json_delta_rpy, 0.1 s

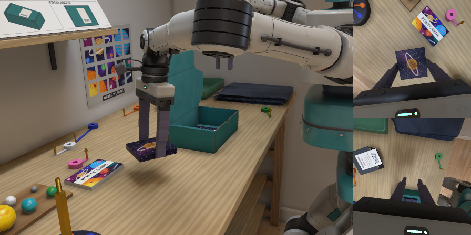R 467 -269 1003, 0 0 -100, -100 3 0, 40. L 471 311 892, 6 9 -99, 81 -59 0, 95. Base. Camera 65 983 1216, 42 -85 -31, -90 -43 -4

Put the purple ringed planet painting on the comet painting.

{"left": {"position": {"x": -3.3, "y": -8.5, "z": 3.3}, "rotation": {"roll": -0.1, "pitch": 0.1, "yaw": -5.9}, "grip": 0.73}}
